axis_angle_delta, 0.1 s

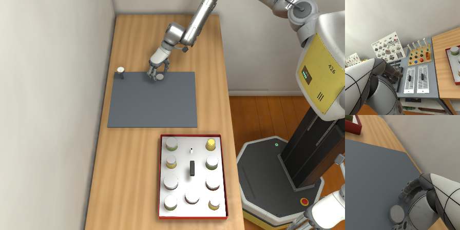R 618 -450 42, 0 0 -100, 91 41 0, 56, tips 13 15 134, 26 87 135, 7 87 136, -11 43 71. L 384 448 362, 0 0 -100, -95 -30 0, 104, tips 9 10 133, 25 -112 135, 6 -113 135, -11 -113 131. Base. Camera 809 595 1268, -13 -54 -83, -97 24 0

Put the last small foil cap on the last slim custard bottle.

right position: 0.0 -0.1 -0.6; gripper: 5.2; thumb: 0.1 0.3 0.0; index: -0.1 -0.4 0.0; middle: 0.0 -0.4 0.0; ring: 0.0 0.0 0.0
left position: 0.0 0.0 0.0; rotation: -0.84 0.54 0.01 0.1
base: 0.0 0.0 0.0
